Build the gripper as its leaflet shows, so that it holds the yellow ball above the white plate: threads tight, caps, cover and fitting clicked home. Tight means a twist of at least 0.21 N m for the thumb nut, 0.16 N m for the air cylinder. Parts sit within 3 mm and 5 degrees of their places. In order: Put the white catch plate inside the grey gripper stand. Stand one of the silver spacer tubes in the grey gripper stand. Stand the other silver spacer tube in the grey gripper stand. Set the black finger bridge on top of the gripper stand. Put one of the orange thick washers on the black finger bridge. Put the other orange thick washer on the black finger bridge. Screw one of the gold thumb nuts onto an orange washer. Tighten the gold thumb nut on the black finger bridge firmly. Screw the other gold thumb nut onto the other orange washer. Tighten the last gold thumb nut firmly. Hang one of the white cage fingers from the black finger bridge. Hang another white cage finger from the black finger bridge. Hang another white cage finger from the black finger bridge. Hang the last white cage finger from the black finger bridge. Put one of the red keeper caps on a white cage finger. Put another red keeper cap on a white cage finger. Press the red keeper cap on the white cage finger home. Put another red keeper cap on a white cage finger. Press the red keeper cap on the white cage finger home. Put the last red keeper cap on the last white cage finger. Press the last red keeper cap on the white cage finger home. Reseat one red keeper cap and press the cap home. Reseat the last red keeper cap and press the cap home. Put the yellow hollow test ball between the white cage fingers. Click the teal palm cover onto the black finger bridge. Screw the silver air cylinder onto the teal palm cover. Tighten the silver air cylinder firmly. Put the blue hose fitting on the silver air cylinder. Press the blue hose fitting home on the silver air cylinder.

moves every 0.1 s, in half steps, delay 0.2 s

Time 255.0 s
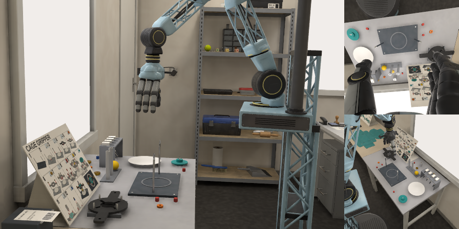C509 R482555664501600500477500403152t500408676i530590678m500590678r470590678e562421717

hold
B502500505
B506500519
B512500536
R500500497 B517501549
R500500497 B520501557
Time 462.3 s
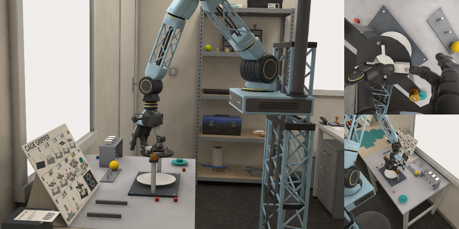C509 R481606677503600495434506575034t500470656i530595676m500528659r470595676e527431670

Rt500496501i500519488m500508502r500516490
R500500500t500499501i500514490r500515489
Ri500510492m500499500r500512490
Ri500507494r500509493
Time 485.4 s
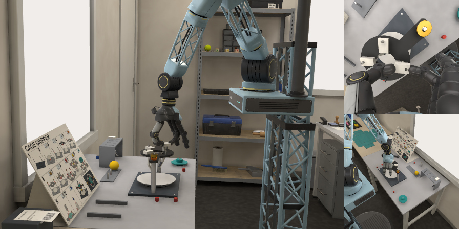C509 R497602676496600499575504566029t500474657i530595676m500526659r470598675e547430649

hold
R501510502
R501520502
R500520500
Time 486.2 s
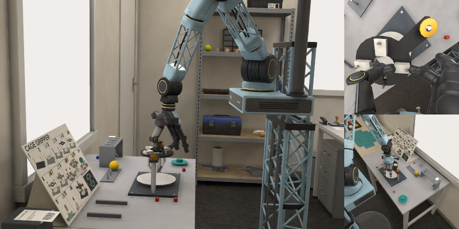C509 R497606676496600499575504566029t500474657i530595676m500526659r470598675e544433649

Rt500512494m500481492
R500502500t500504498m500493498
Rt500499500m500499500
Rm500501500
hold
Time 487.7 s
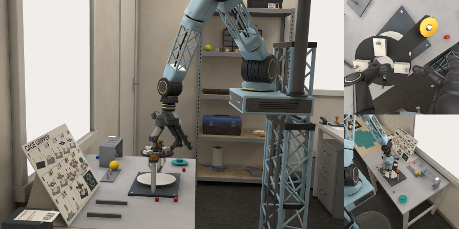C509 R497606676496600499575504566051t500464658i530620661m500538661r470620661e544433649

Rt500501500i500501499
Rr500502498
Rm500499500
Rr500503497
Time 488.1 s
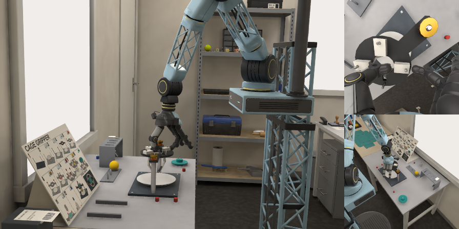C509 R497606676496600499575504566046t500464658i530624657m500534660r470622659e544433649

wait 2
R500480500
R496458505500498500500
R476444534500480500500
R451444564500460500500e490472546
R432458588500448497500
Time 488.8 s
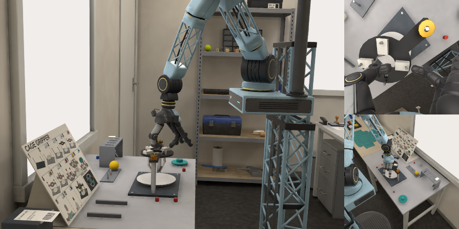C509 R496600677496600498574504568045t500465658i530624657m500534660r470622659e547428653

R428472596502442499500
R425484599502436499500
R423490600502432499500
R425494599503428500500
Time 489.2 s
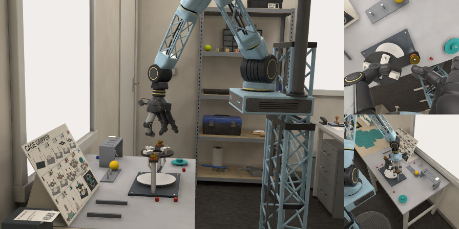C509 R482592695498600497541503591045t500465658i530624657m500534660r470622659e537425666

R427496595501428502500e438512573
R427498595501426502500
R425502596501422502500
R423504600503422500500
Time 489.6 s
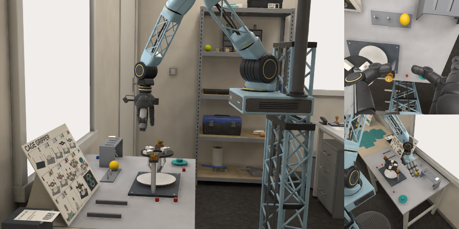C509 R466591716499600497489502599045t500465658i530624657m500534660r470622659e523428682

R424506602503422500500
R426510598501424502500
R426512598501426502500e452534585
R425514599501430502500e452542582
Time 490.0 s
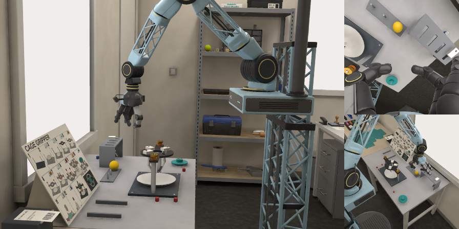C509 R450592737501600499435502576045t500465658i530624657m500534660r470622659e511434701

R425520596501434502500e455546585
R425526596500440503500e456550587
R430532592500446503500
R447538572500458503500
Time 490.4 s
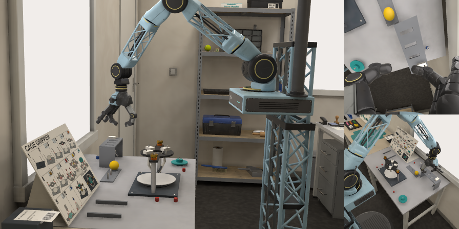C509 R435596758502600499406502534045t500465658i530624657m500534660r470622659e501444719

R466542544500472503500
R485528519501486504500
R495510504
R500498497501500502500
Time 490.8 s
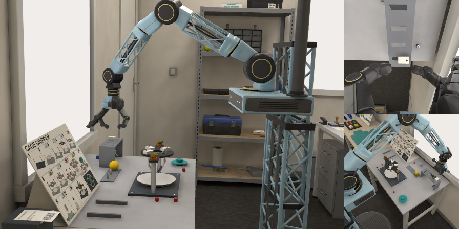C509 R424604772501600499400501506045t500465658i530624657m500534660r470622659e495453730

hold
hold
R502520499
R500538497
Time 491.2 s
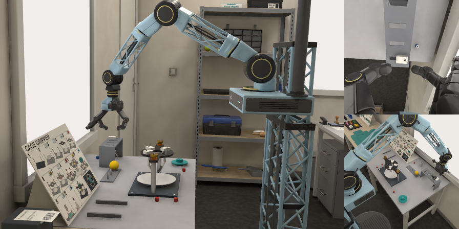C509 R424605772501600499400501506045t500465658i530624657m500534660r470622659e495453730

R499548498
R500544500
R502532499
R500518500
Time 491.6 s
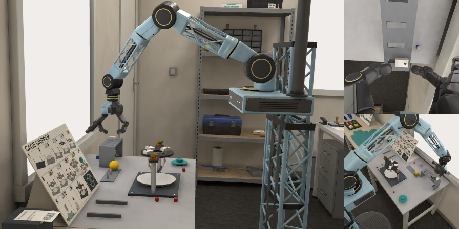C509 R424612771501600499400501506045t500465658i530624657m500534660r470622659e492459731

R500508500
hold
hold
hold
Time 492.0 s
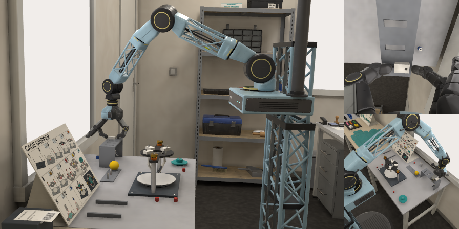C509 R424616771501600499400501506045t500465658i530624657m500534660r470622659e491460732

Rm500498500r500503498
Rt500503500m500495500
Rt500507500m500491500
Rt500510500m500500499
Rm500499499
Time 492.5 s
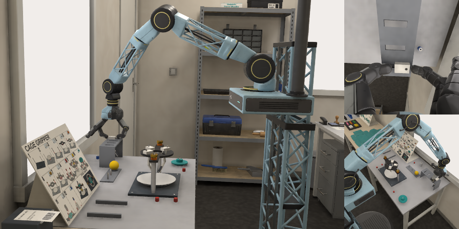C509 R424616771500600499400500506043t500466658i530624657m500532661r470624658e491460732

Rt500502499i500498502m500492497r500498502
Rt500505496i500493506m500482492r500494505
Rt500511493i500493506m500474487r500493506
Rt500514492i500492506m500476488r500492506
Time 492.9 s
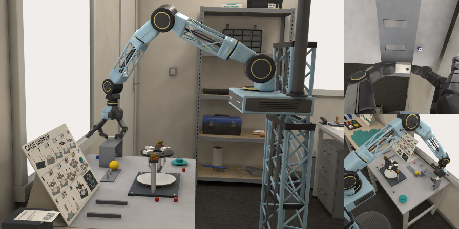C509 R424616771500600499400500506032t500473658i530623658m500529659r470624658e491460732

Rt500515493i500492506m500477490r500492506
Ri500492506m500476489r500492506
Ri500492505r500492505
Rt500515493i500492505r500492505
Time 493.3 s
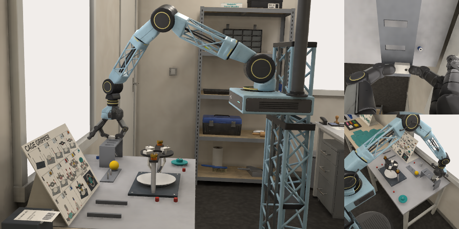C509 R424616771500600499400500506029t500473656i530613666m500526658r470614665e491460732

Ri500492505r500492505
Ri500492505r500492505
R500496500r500492504
R500482500
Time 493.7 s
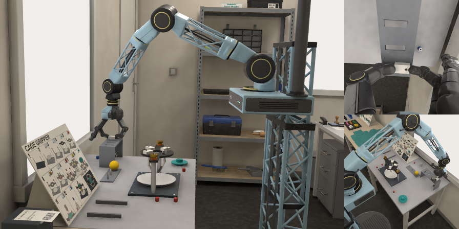C509 R424616771500600499400500506029t500473657i530604672m500526659r470604672e491460732

R500464500r500496502
R500442500r500497501
R501426502
R500416500e529450482
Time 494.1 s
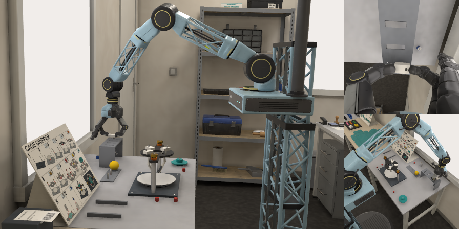C509 R424611771500600499400500506029t500473657i530599675m500526659r470597675e494455731

R502416499e528454481
R502414493499496498500
R509412485500488500500
R531420456502472499500
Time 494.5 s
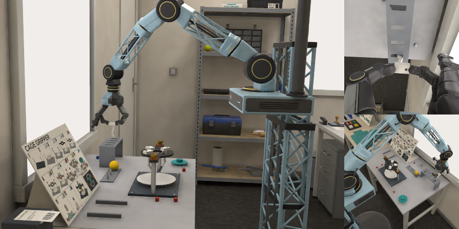C509 R424593771500600499400500505029t500473657i530599675m500526659r470595676e500444728

R553434418500458497500
R565452394500446497500
R570466391502440499500
R573476388499434498500
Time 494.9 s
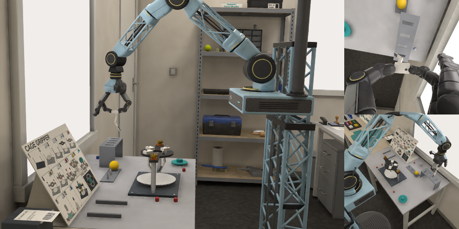C509 R432577759500600500402500482029t500474657i530599675m500526659r470595676e513429722

R574480387500430497500e560448469
R573486388500428497500e555456470
R572490387500426497500e552462475
R572492387499424498500e550466479
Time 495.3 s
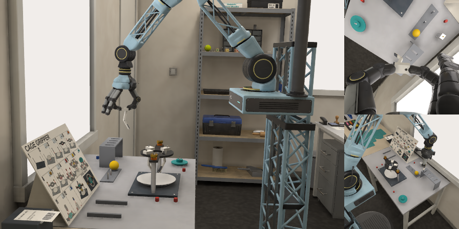C509 R447572736500600500422500437029t500474657i530599675m500526659r470595676e526417716

R572494387499424498500e547468479
R573498385500424500500
R573500385502424499500
R573502388500426497500
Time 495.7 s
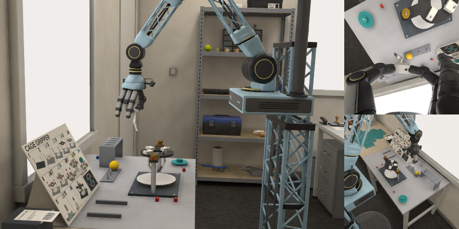C509 R462570711500600500468500405029t500474657i530599675m500526659r470595676e537410711

R573504388499428498500
R571508389499432498500
R571510389499436498500
R572516387499442498500
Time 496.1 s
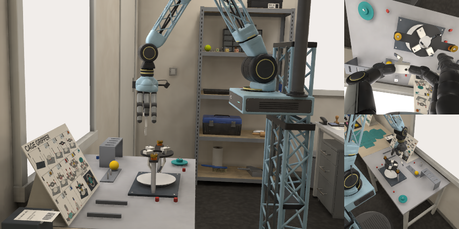C509 R478571687500600501522501403029t500474657i530599675m500526659r470595676e543407706

R569524393499448498500
R553532418499460498500
R534532446497474500500
R517522477497488500500
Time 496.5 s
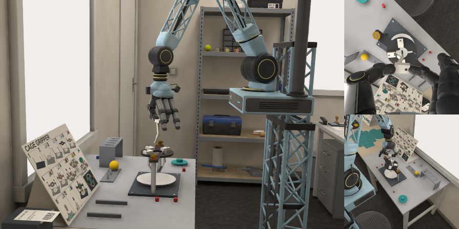C509 R493575664500600501560501420029t500474657i530599675m500526659r470595676e543408697

R505508494
hold
hold
hold
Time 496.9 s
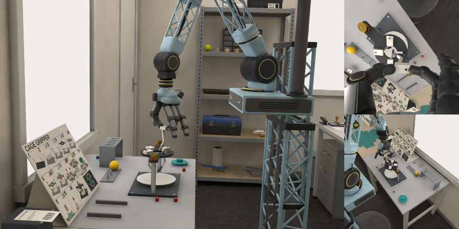C509 R496579659500600500567500425029t500474657i530599675m500526659r470595676e542410695

R501520502504500502500
R503542500508500504500
R502554499506502505500
R500552500
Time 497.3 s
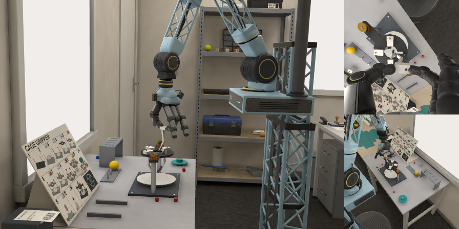C509 R496582660500600502566502425029t500474657i530599675m500526659r470595676e540412691

R500550503e475530464
R498548501e474530467
R500540497
R502530499
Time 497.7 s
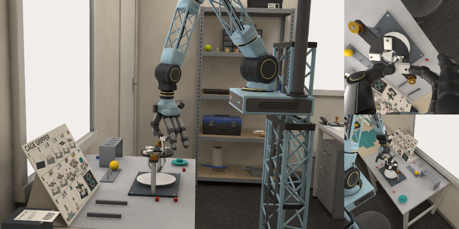C509 R496593660498600504566504425029t500474657i530599675m500526659r470595676e534419683

R501516502
hold
hold
hold
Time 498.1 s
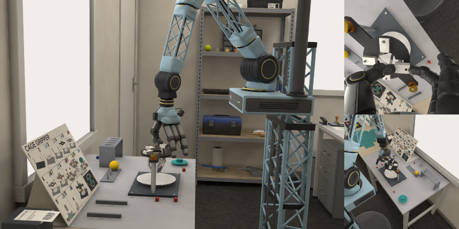C509 R496599660498600504566505425029t500474657i530599675m500526659r470595676e532421681

hold
R498506501
R498514501
R498518501
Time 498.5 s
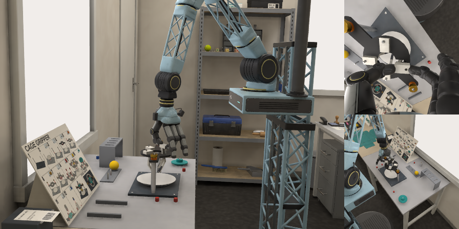C509 R496599660498600504566505425029t500474657i530599675m500526659r470595676e532422681

R500516500
R500508500
hold
hold
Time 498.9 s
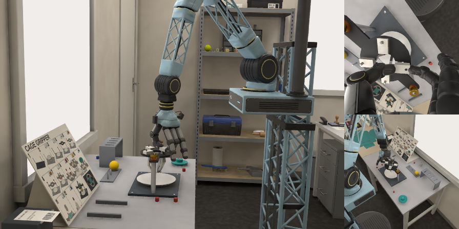C509 R496603660498600504566505425029t500474657i530599675m500526659r470595676e530424679

R500510500
R500518500
R500520500
R500516500
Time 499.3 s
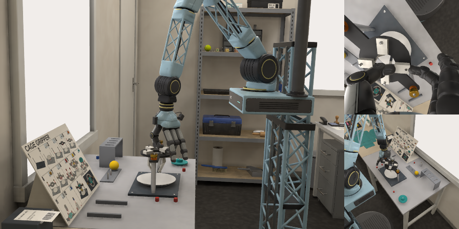C509 R496604660498600504566505425029t500474657i530599675m500526659r470595676e529425678

hold
Rt500515492m500476490
hold
hold
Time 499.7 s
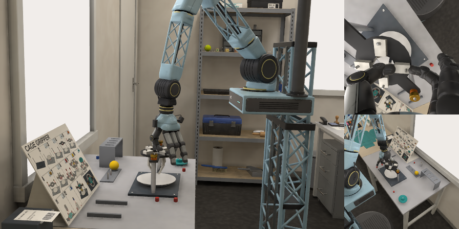C509 R496606660498600504566504425029t500474657i530599675m500526659r470595676e528426677

Rt500508497m500487496
Rt500500501m500499500
R500502500t500499500m500500501
Rm500501500
Rt500499499
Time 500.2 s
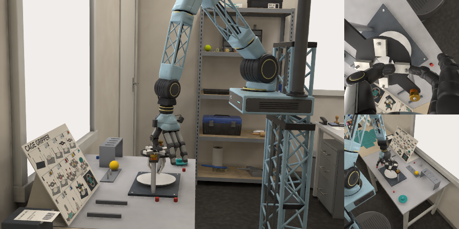C509 R496606660498600504566504425031t500472657i530599675m500527659r470595676e528426677

Rm500501500
Rt500495500i500502499m500505501r500502499
Rt500492501i500513492m500508502r500514492
Rt500492501i500519488m500509502r500520489
Rt500496501i500518487m500509503r500518489
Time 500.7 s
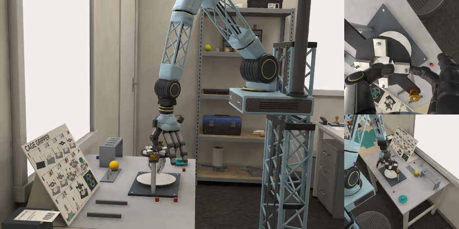C509 R496606660498600504566505425036t500469657i530600674m500529658r470596675e528426677

Ri500511491m500508503r500513491
Ri500508493m500502501r500511492
Rt500501500m500497499r500508494
R500498500m500496499
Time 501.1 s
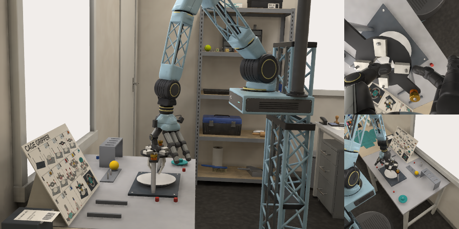C509 R496606660498600504566505425050t500464658i530620661m500538661r470618662e527427677

R500498500i500502499r500501499
R500498500
Rr500501499
hold
hold
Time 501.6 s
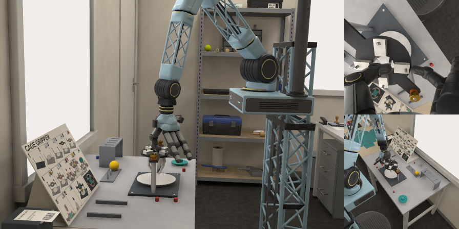C509 R496606660498600504566505425046t500464657i530625657m500534660r470625657e528426677

hold
R501478502
R501454507
R508434539
R518434575499498498500
R522458604
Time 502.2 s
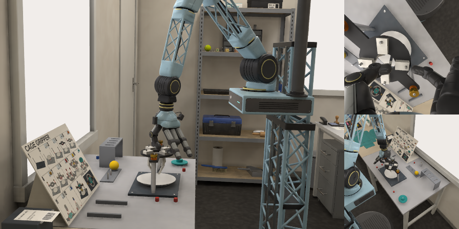C509 R496600661497600504566505425046t500464657i530625657m500534660r470625657e532420683

R527490620
R531518622500500497500
R533534621
R536548619499500498500
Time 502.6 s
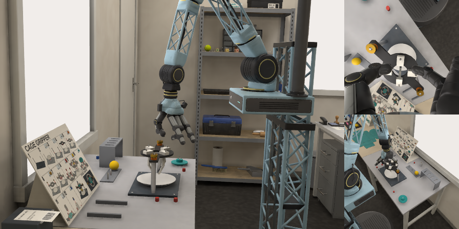C509 R501593683498600503567504425046t500464657i530625657m500534660r470625657e534414700

R537558610
R540570601499500498500
R540580588499500498500
R539588566e412586497
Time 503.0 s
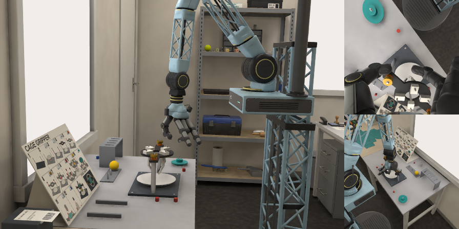C509 R509604707499600502567502426046t500464657i530625657m500534660r470625657e522421708

R537588547500498500500
R533582530
R527570512
R517550502
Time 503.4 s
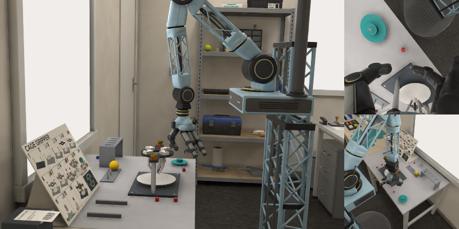C509 R517623721500600500567500426046t500464657i530625657m500534660r470625657e504441708

R507522499
R503504500
hold
hold
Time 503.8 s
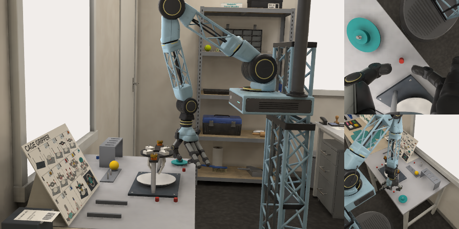C509 R520631721500600501568501426046t500464657i530625657m500534660r470625657e499449704

Rt500502500m500497500
Rt500505500m500495500
Rt500508500
Rt500506500m500495500
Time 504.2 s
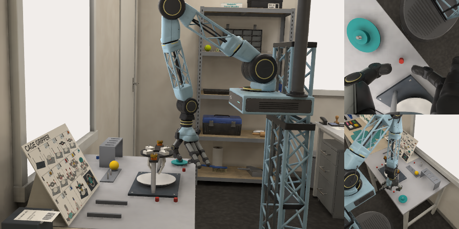C509 R520631721500600501568501426043t500465657i530625657m500532660r470625657e499449704

Rm500495500
Rt500500499i500499501m500497499r500499501
Rt500505498i500496504m500490496r500495504
Rt500500501i500500499m500499500r500500499
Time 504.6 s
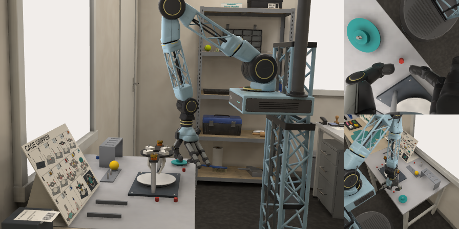C509 R520631721500600501568501426031t500472658i530625657m500526660r470625657e499449704

Rt500501500i500500499m500497500r500499500
Rt500499501i500504496m500504502r500503497
Ri500503497r500502499
Ri500503497
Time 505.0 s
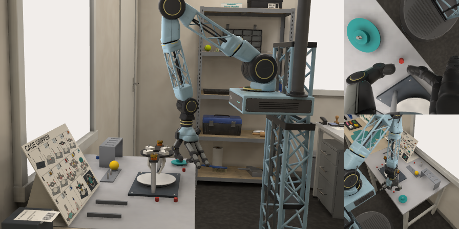C509 R520631721500600501568501426026t500473657i530620661m500523659r470623658e499449704

Ri500503497m500501501
Ri500503497
Ri500503497
R499506498i500503497
R496520495i500503497e487520503
